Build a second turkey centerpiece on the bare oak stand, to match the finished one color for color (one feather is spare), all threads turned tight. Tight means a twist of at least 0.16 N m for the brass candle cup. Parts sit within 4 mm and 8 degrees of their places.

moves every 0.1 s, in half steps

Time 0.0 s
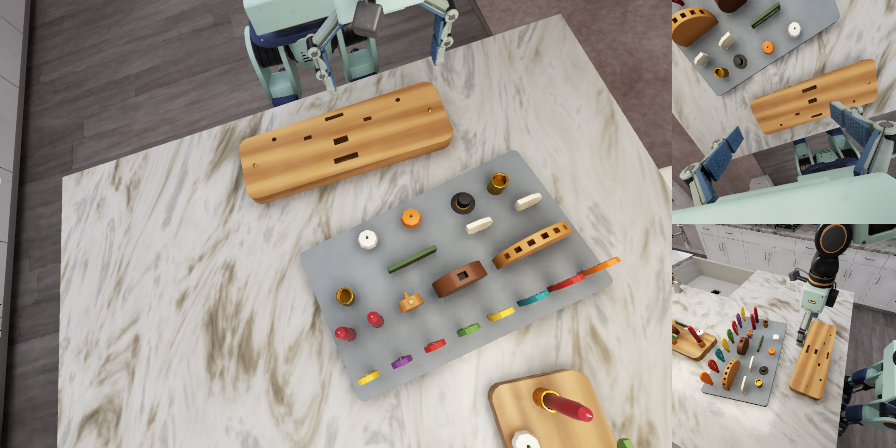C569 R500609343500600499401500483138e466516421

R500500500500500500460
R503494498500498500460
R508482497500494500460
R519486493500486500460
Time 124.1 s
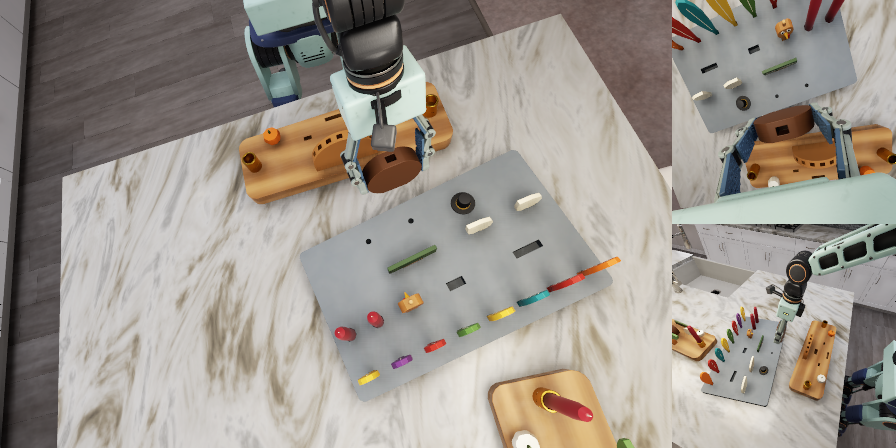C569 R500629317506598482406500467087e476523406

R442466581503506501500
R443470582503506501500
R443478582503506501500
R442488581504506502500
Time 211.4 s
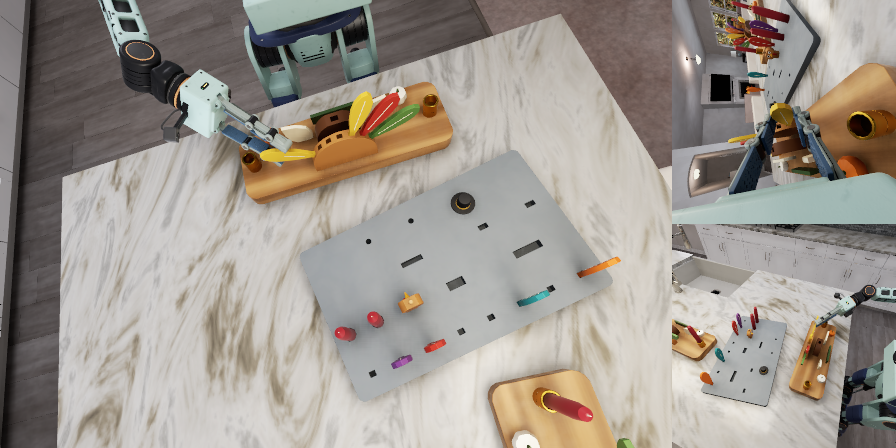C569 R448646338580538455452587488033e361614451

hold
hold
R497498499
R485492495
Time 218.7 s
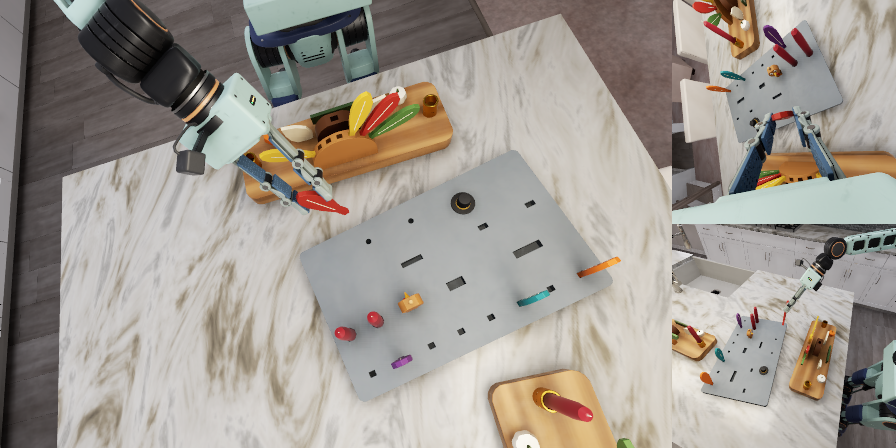C569 R469623306551580468414543472032e386557398

R435502581510502482500e427540588
R435506581510502482500e434546591
R437508581509502480500e440552594
R442508581509502480500e448556594
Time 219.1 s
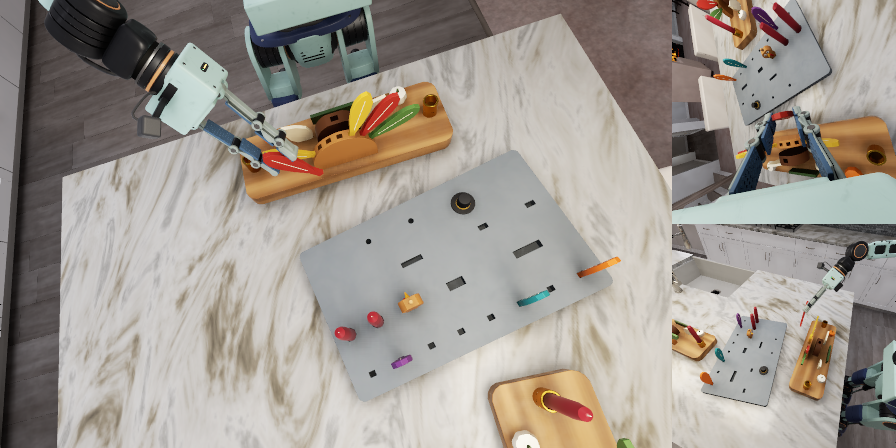C569 R455624324560574471420556477032e371566418

R452512574508502483500e460552584
R463518565508502486500
R482520544505500490500
R496518524504500495500
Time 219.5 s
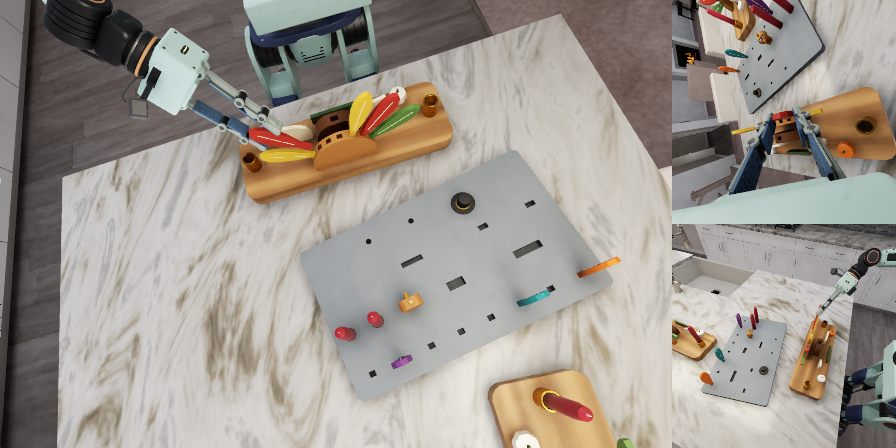C569 R449628336567570473426564481032e365575433

R504512510
hold
hold
hold
R502502499
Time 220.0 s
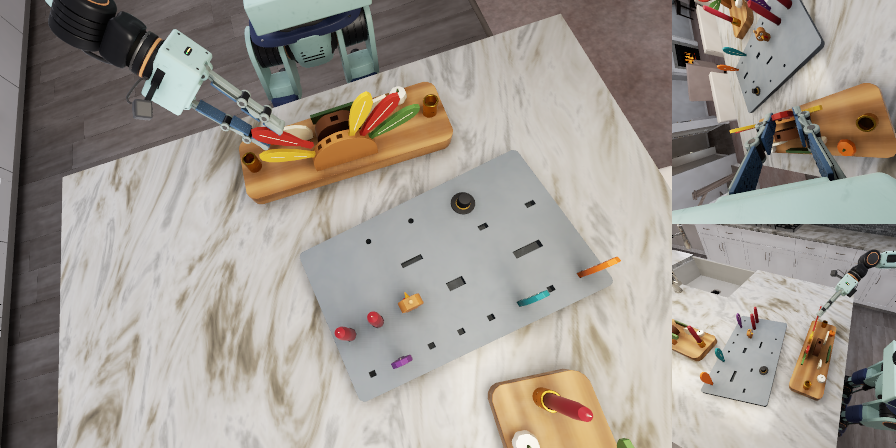C569 R449629337567570474425564481032e365575434

R504506502
R507508503
R507508503
R507508503
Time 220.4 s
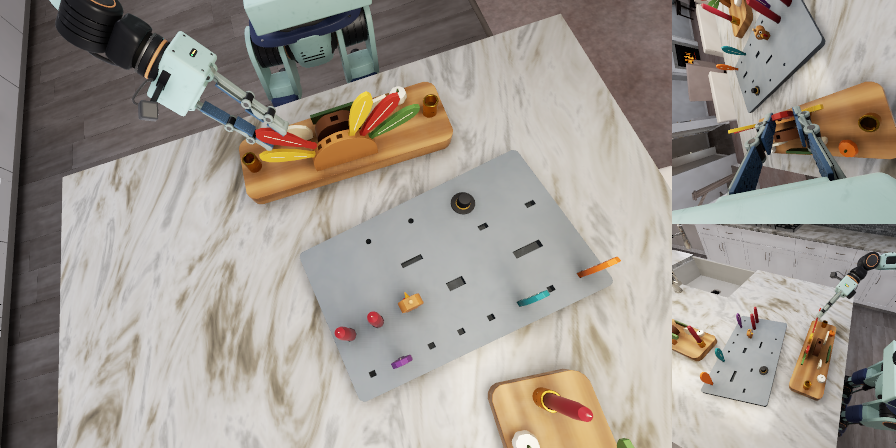C569 R451631337567570474426564481032e365575434

R507508503
R506508501
R506508501
R508508502
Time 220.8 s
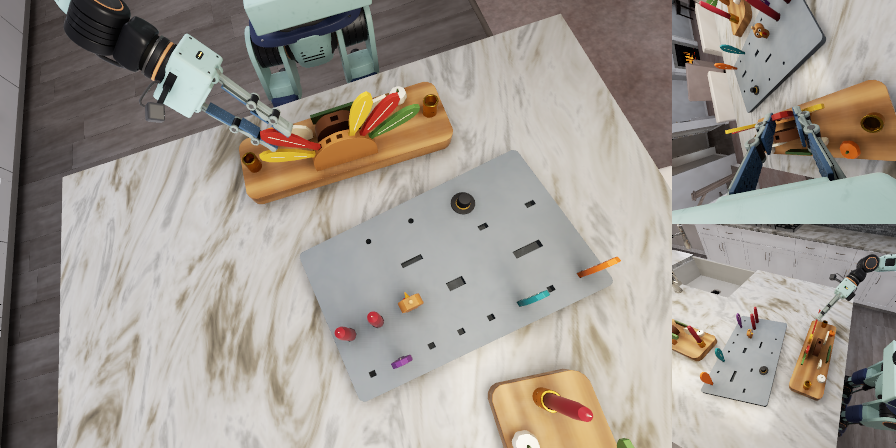C569 R452632337567570474426564481032e365575433

R508508502
R507508503
R506508501
R506508501
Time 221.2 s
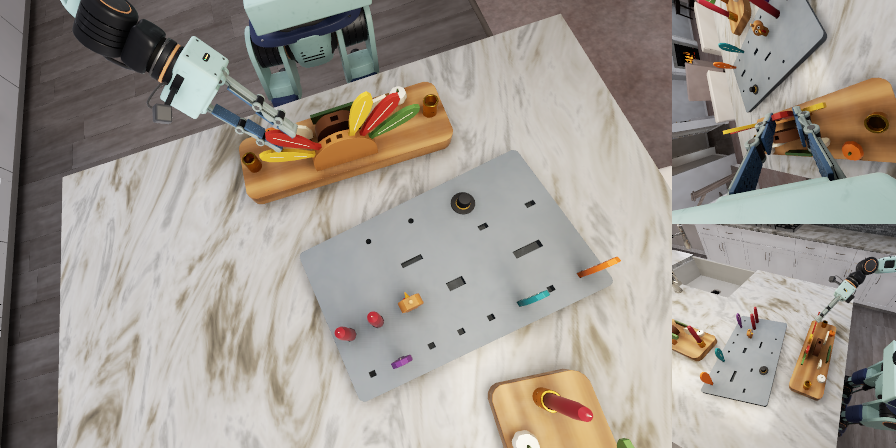C569 R453634338567570474426564481032e365575433

R507508500
R507508503
R507508503
R506508501
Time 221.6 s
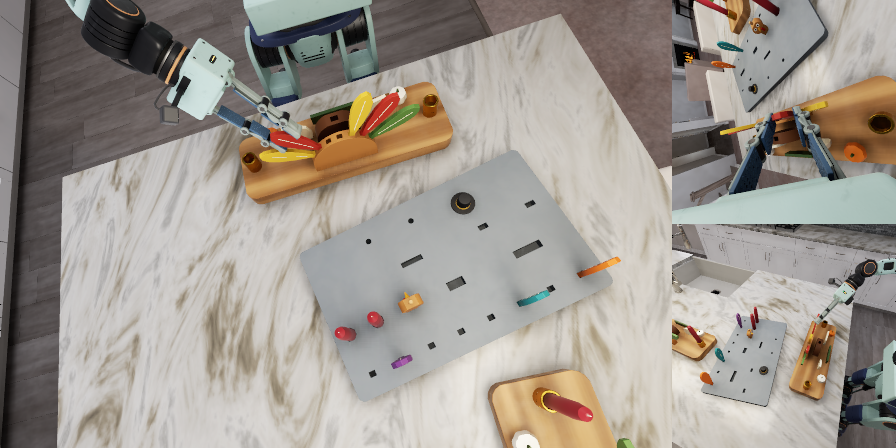C569 R455636338567570473425564481032e365575432

hold
hold
R501502502498500501510
R501502502498500501506
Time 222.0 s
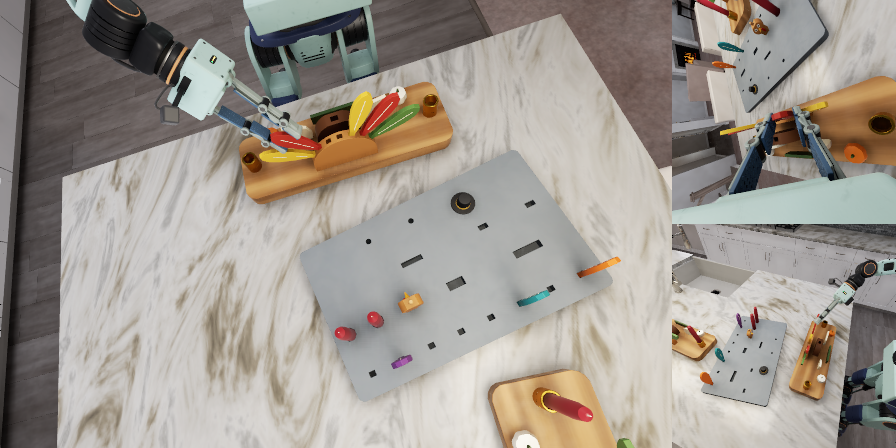C569 R455636338567569473426564481034e365575432

hold
hold
R499500498
R491488496
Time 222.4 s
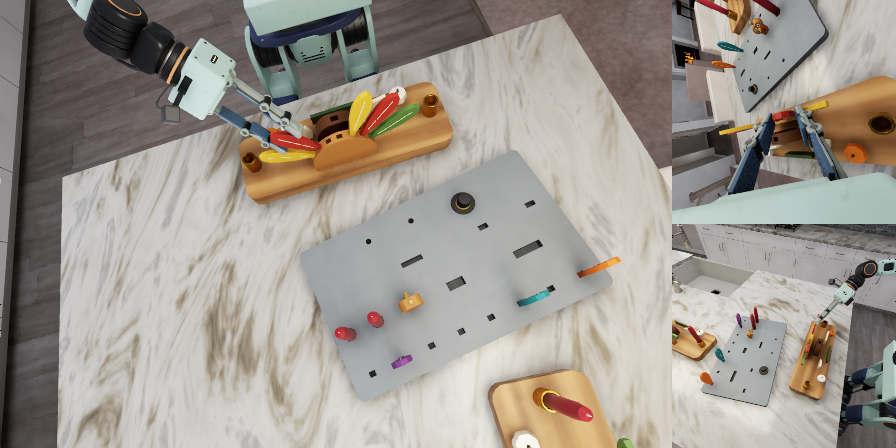C569 R455636338567570473425564481038e365575432

R478472490e499504503
R470456474499498503500e502496492
R473448453495498508500e509480473
R503462430492498514500e521464440
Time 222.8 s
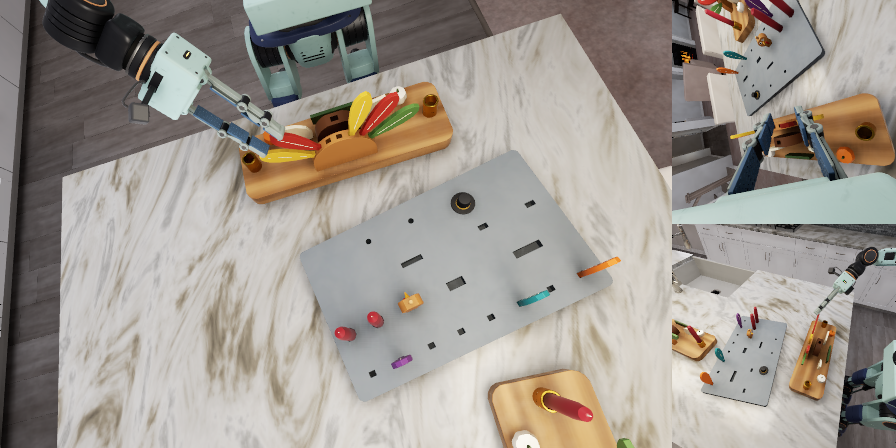C569 R449626331564572472423560479039e365574431

R535484412490498518504
R556502404488496519500
R560510406487496520500
R559512409487496520500e563458404
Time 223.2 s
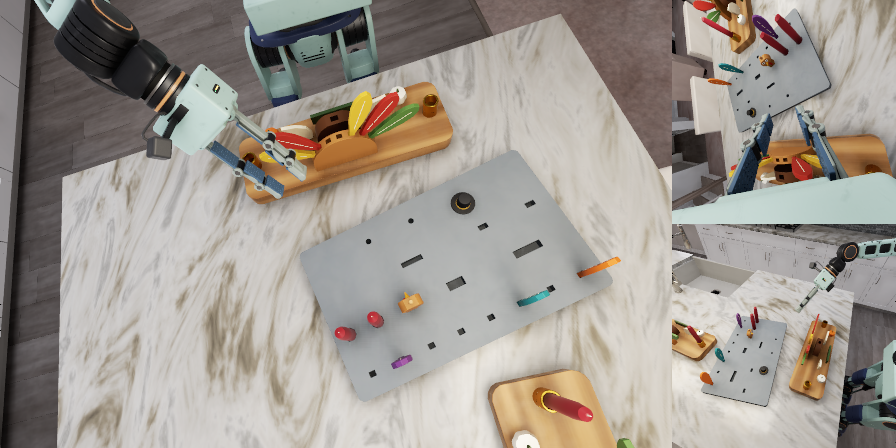C569 R461627311554578468416547471043e375564410

R561512408488498522500e570464405
R561514408488498522500e575470409
R562512407488496522500e582476412
R562512407488496522500e587484416
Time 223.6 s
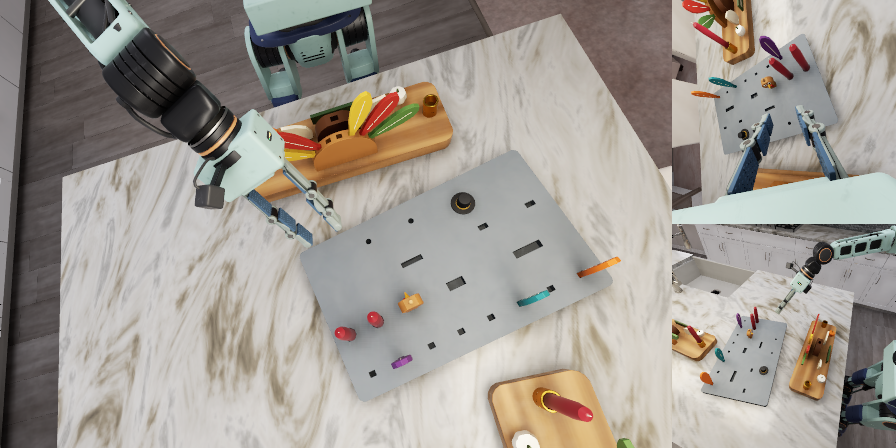C569 R474629291543583464411531465043e391559389

R562512410488498522500e588492422
R561512408488498522500
R561514408488496522500
R559516409488496522500
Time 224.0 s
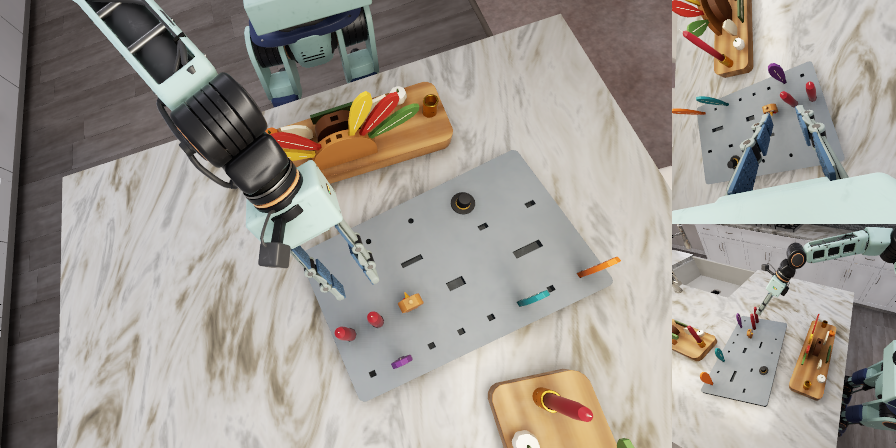C569 R487632272531586459409514461043e411559372

R559518409488496522500
R552528421490496518500e591540446
R542534434491498512500e574544456
R525532454495500508500e551536473
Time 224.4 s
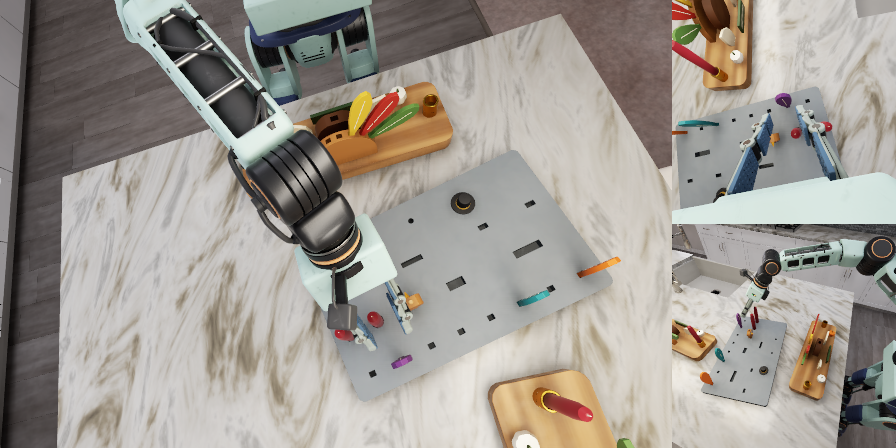C569 R497637256523587455409502458043e430567360

R515528472e530526484
R504516488497500502500
hold
hold
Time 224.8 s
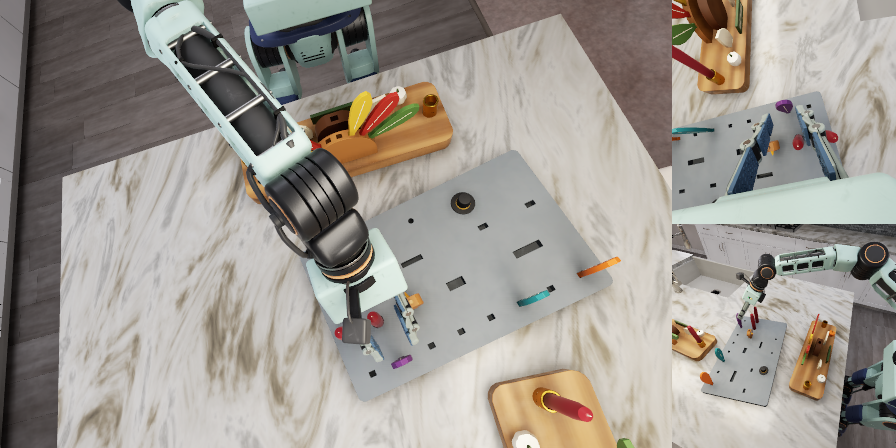C569 R498640253522586454409500458043e435571358

R500502500
hold
hold
R501510494500502500500
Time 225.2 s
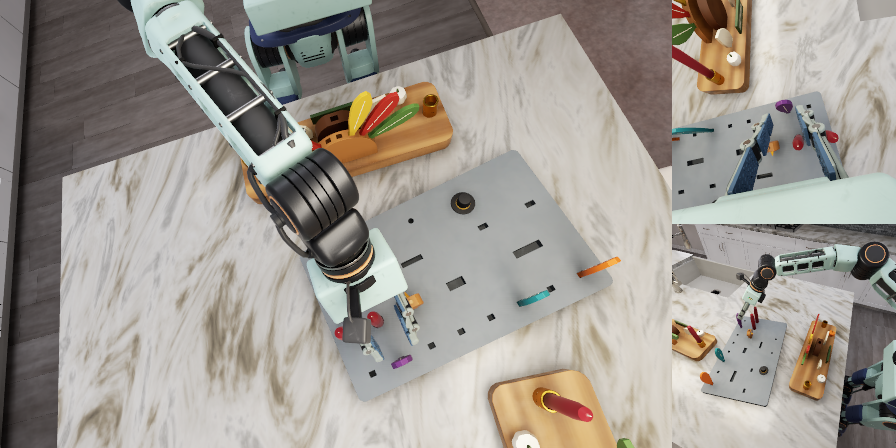C569 R498640253521586454409500458043e435571358

R502524487
R506540480
R511546477
R511540479
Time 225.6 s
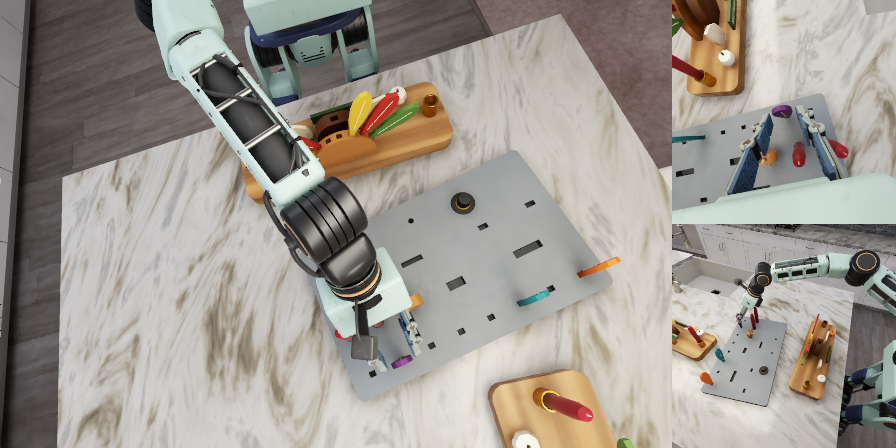C569 R500648249521587455409500458043e438576355

R508528486
hold
R501502497
R500500500
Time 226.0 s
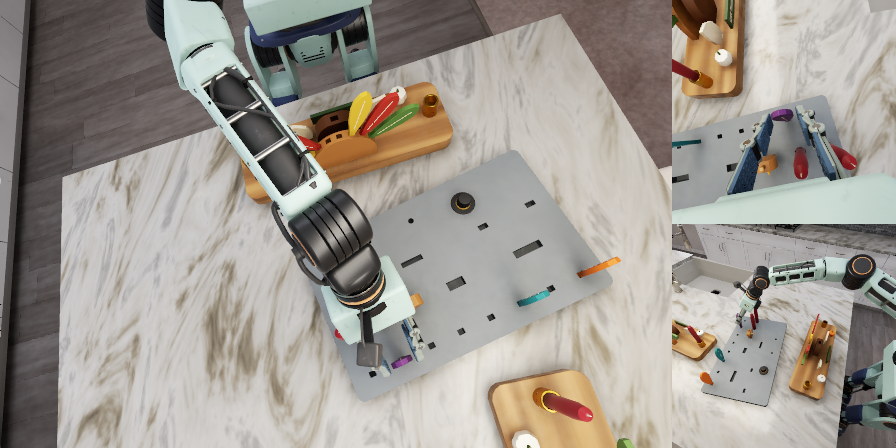C569 R500651248521586454409500459043e441579354

hold
R500500500500500500487
hold
hold
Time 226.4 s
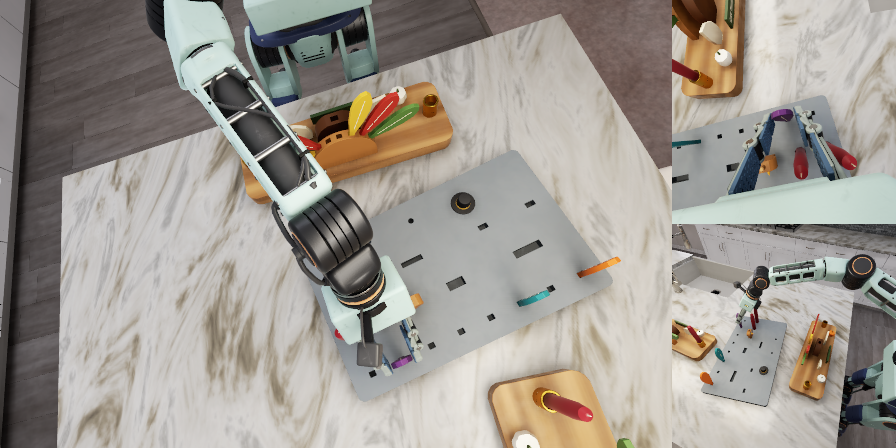C569 R500651248521586454409500459033e441579354

hold
R500500500500500500494
hold
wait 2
R500494500
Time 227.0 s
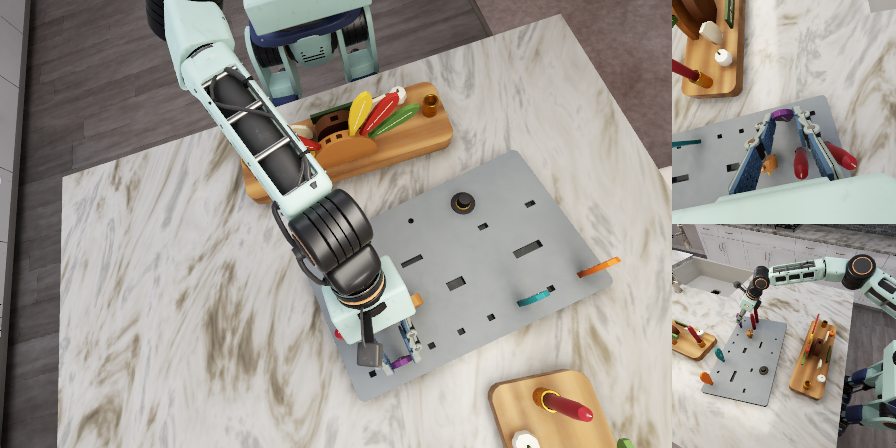C569 R500651248521586454409500459032e441579354

R500486500
R500474500
R500464500
R498450501e500484504
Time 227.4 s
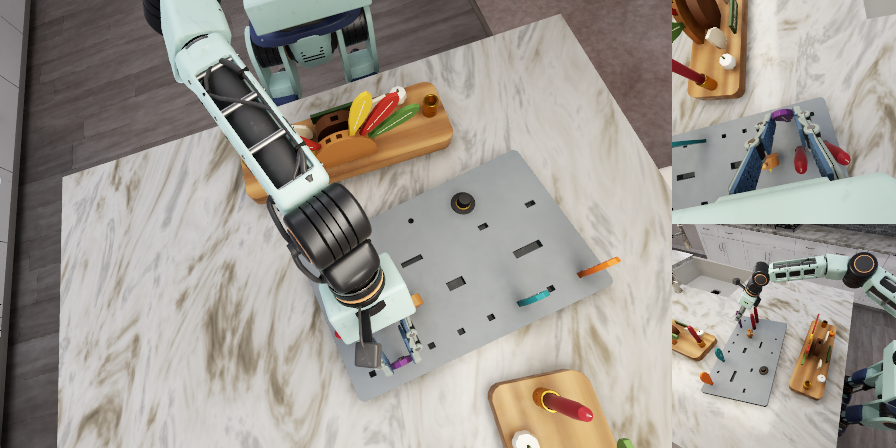C569 R500646248521586454409500459032e441577355

R495436503e498476508
R484416508500502500500e488464515
R473406517501502497500
R458408526502502496500
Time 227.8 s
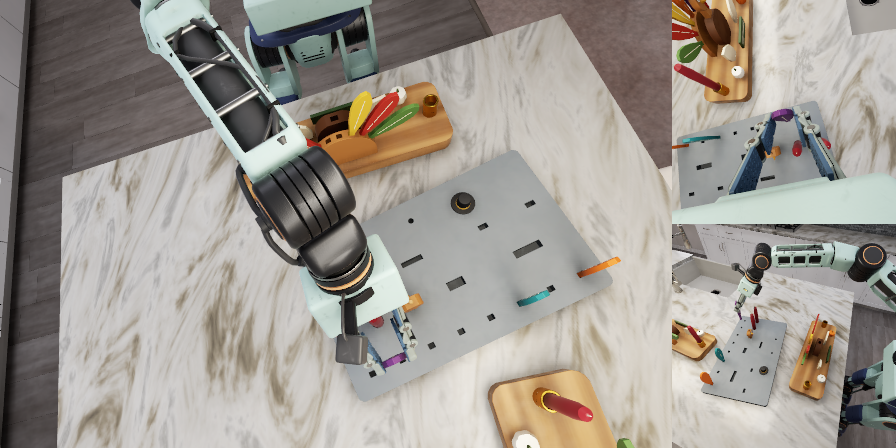C569 R497629250521586454409501460032e438569358

R443418533502502496500
R433434539503502493500
R422446546505504492500
R416460550504504491500e416468550
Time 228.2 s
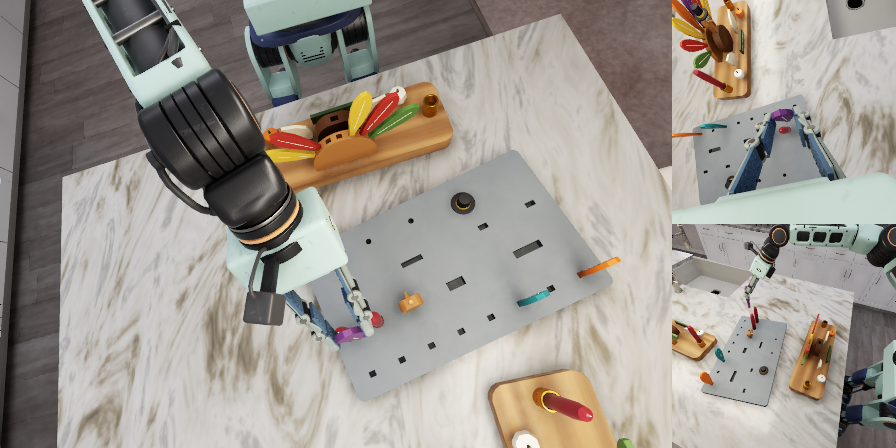C569 R483614258524586454408505462032e424558367

R412470552504504491500e412476555
R409480554504504491500e415482557
R409486554505502492500e422486560
R410492556505502492500e426492563
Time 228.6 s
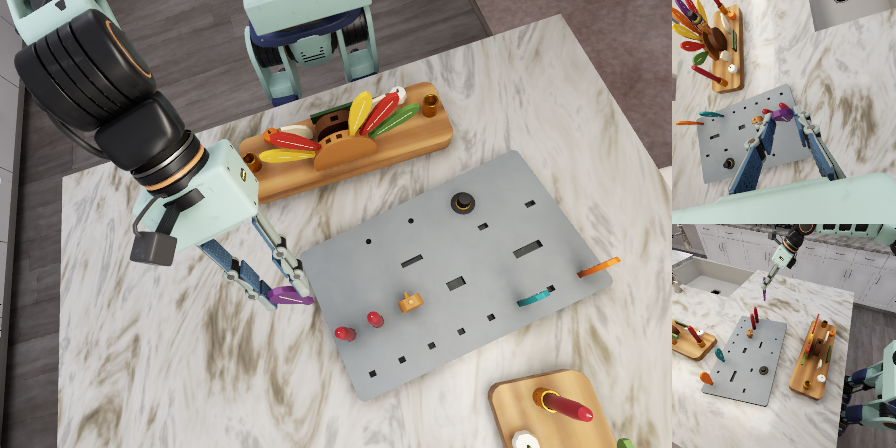C569 R464609270528585455407511465032e406553380

R410494560506504491500e429494568
R415496567505506490500e430496574
R423496574505504490500e435496578
R434496583505504490500e440496585
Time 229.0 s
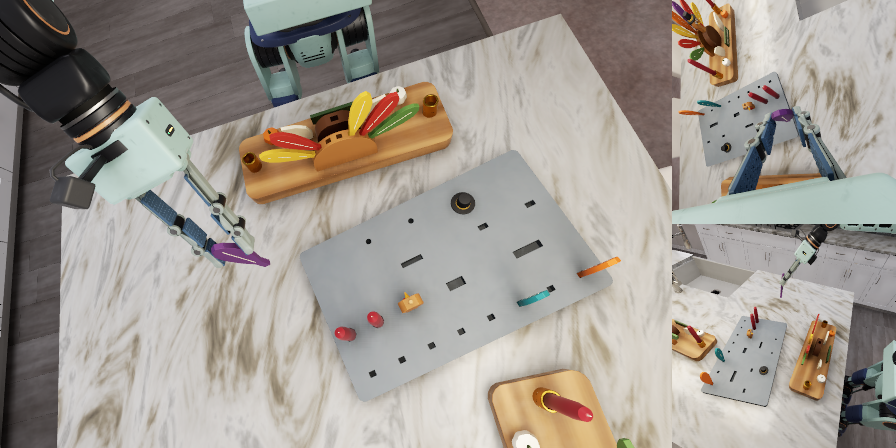C569 R446607284532584456407518468032e391551396

R445496590505504490500e447496589
R467498598505504490500e458494592
R491500602506504491500e467492591
R518502602506504491500
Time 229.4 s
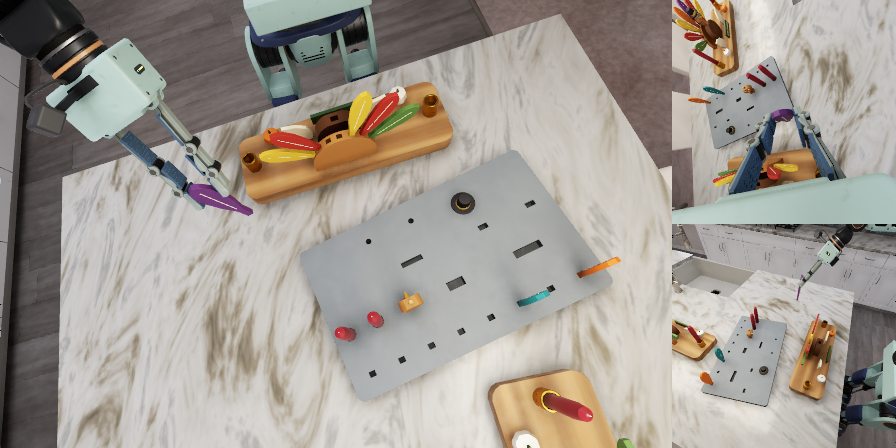C569 R439607305536583457407526472032e382549417

R538504599506502491500
R551508593505502492500
R557514592503502493500
R560522585504500495500
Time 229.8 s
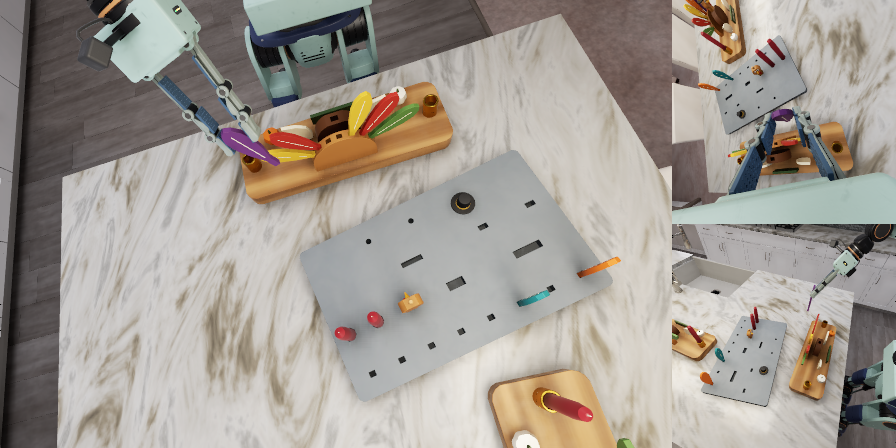C569 R449608325539582457408531475032e382544433

R559532576504500495500e504492540
R553544563504500495500
R544550548502500496500
R529542527
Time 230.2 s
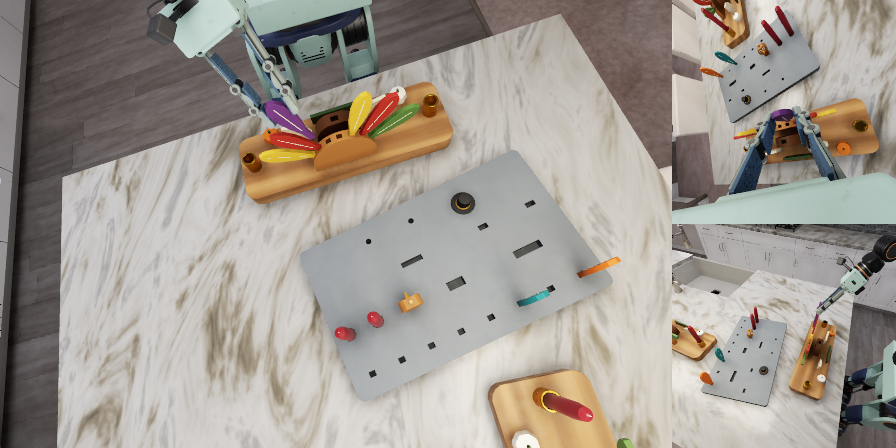C569 R460617339540582459409533476032e384541439

R516530511501500497500
R507516503
hold
hold
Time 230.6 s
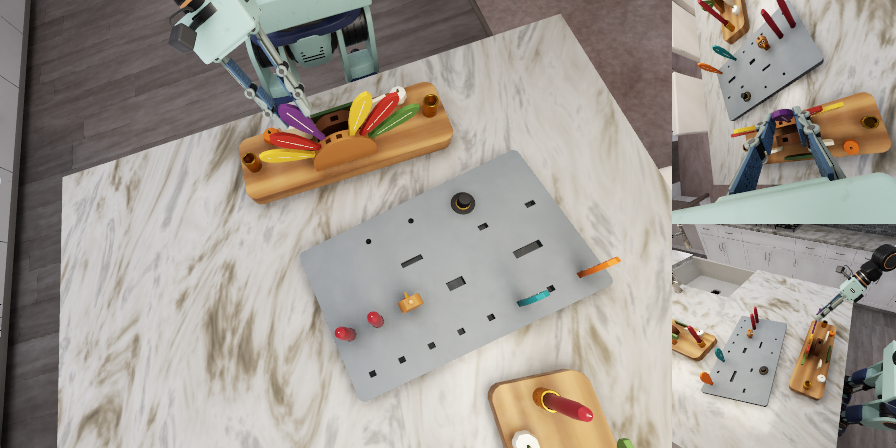C569 R462621340541581459409535476032e385541438

hold
R501502502
R501506502
R504508502
R504508502501500502500
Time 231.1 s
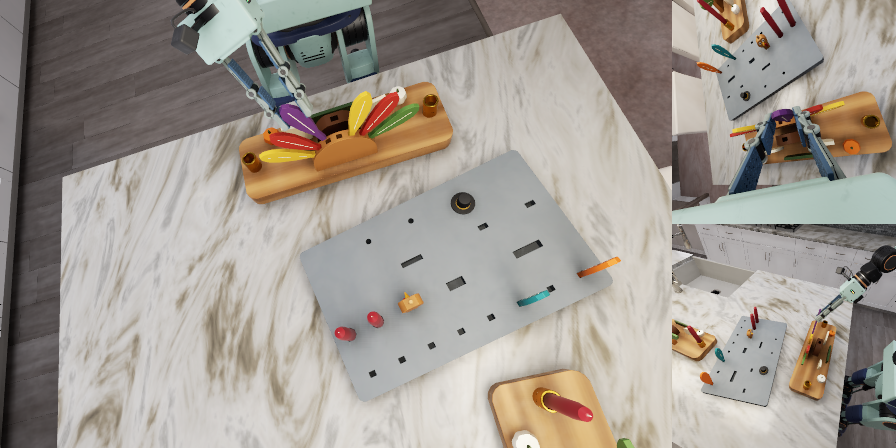C569 R463622341541581459409534476032e385541438

R504510502
R506510501
R503510501
R503510501
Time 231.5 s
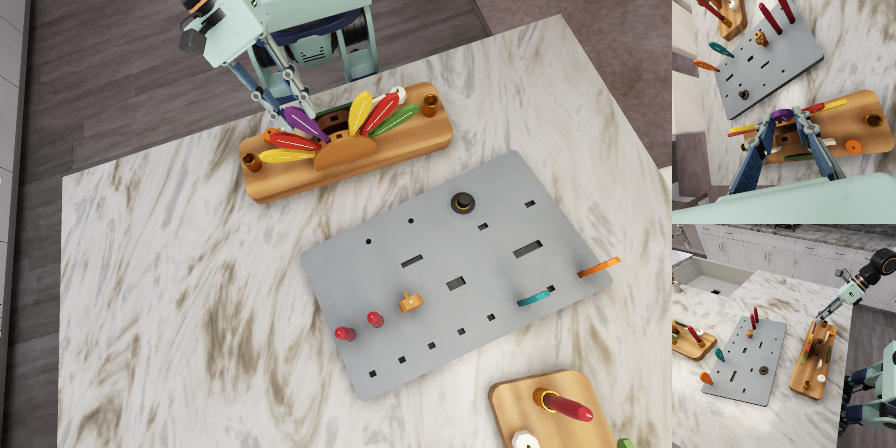C569 R463624341541582459409534477032e386539437

R503510501
R504510502
R504510502
R503510501
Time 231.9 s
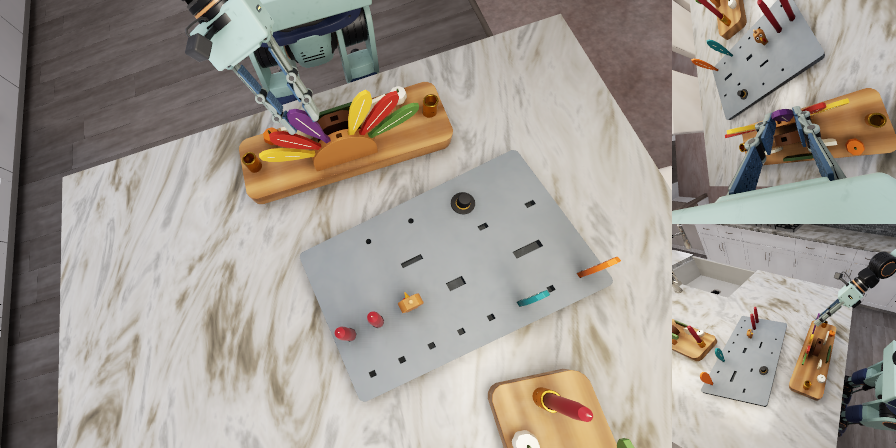C569 R464627341541582459409534477032e387538436

R503510501
R504510502
R506510501
R504510500
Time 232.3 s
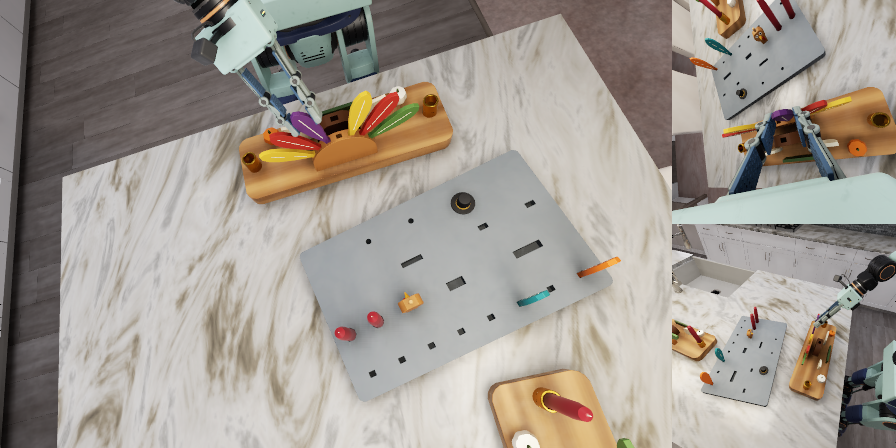C569 R465629341541582459409534477032e388538435

R503508501
hold
hold
R501502502500500500510
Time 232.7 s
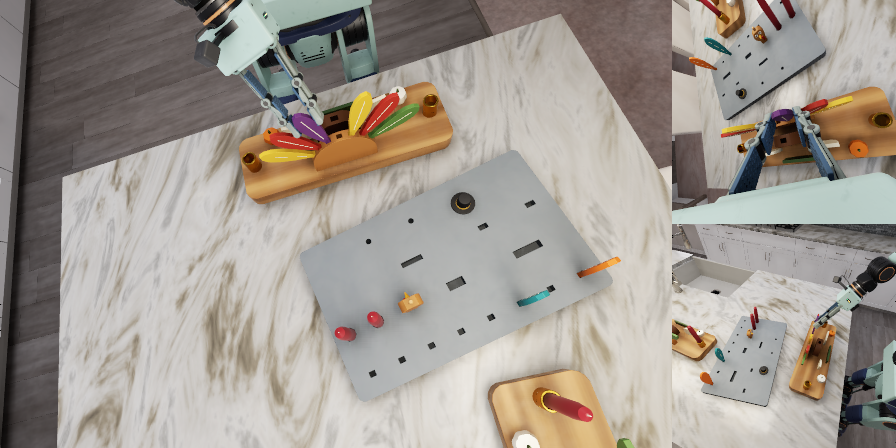C569 R465630341541581459409534477032e388537435

R501502502500500500506
hold
hold
R496492498
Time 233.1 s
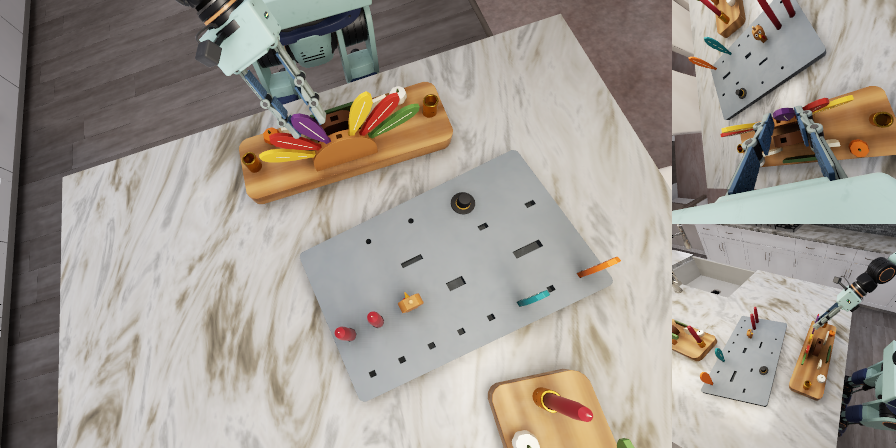C569 R465630342541581459409534477039e389537435

R491476496
R485454495
R481432493
R488414484501500502500
